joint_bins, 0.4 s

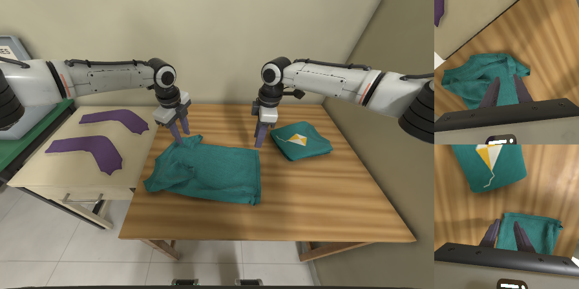R joints 90 23 -100 67 94 -81 -40, 569 -155 90, -1 0 -100, -99 12 1, 41. L joints 96 22 -110 70 99 -69 -72, 586 133 92, 10 -5 -99, 88 -47 11, 38. Torso joints 336. Base. Head 0 49. Camera 148 0 542, 66 0 -75, 0 -100 0

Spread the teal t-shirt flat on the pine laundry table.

118 118 128 110 125 134 122 81 114 117 132 105 127 135 99 82 128 128 128 128 128 128
